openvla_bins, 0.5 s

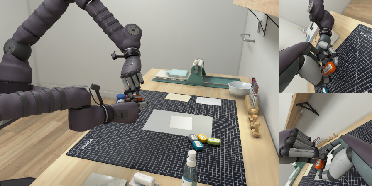R -14 29 962, 28 -20 94, 96 10 -26, 26, tips 11 12 139, 15 70 140, 7 37 65, -9 37 57, -23 36 52. L -14 15 964, 30 93 21, 30 -30 91, 15, tips 14 -20 139, 15 -62 140, 6 -38 65, -9 -37 57, -23 -35 52. Camera 527, 1 -94 -35

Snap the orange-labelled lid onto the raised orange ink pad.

128 128 128 128 128 128 26 129 128 128 128 128 128 128 128 128 128 128 128 128 128 128 128 122 126 128 128 128 0 129 125 127 128 129 127 128 128 128 128 128 128 128 128 128
